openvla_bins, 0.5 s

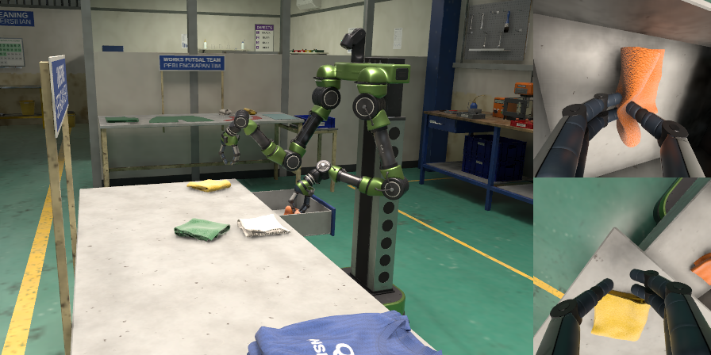R -190 -81 2598, -2 97 23, 90 11 -43, 22, tips 0 -20 146, 12 19 147, -12 19 146. L 143 160 2406, -29 95 13, -90 -22 -37, 2, tips 0 12 144, 12 -8 145, -12 -7 145. Base. Camera 1441, 1 -97 -23

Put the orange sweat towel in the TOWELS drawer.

128 128 128 128 128 128 46 128 128 128 128 128 128 128 128 128 137 136 133 129 129 124 0 128 128 128 128 128 128 128 128 128 128 128 128
